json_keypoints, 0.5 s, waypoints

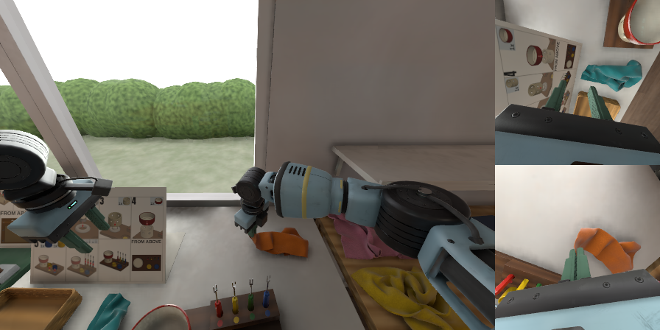R 569 -16 117, 9 -1 -100, 77 -63 8, 2. L 437 340 264, 14 -3 -99, -99 3 -14, 42. Base. Head 0 29. Camera 192 0 577, 88 0 -48, 0 -100 0
{"right": {"points": [557.6, -14.7, 236.9, 560.2, -8.8, 116.6, 577.0, -22.5, 118.2]}, "left": {"points": [420.5, 343.3, 382.3, 406.6, 341.0, 259.2, 467.9, 339.4, 267.9]}, "base": [0.0, 0.0, 0.000], "head": [0.000, 0.499]}

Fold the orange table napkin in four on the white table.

{"right": {"points": [557.6, 47.1, 185.1, 558.5, 53.2, 64.9, 573.2, 39.7, 65.9]}, "left": {"points": [418.2, 347.8, 382.8, 404.3, 345.5, 259.6, 465.7, 343.9, 268.3]}, "base": [-0.1, 0.1, 0.000], "head": [0.002, 0.500]}
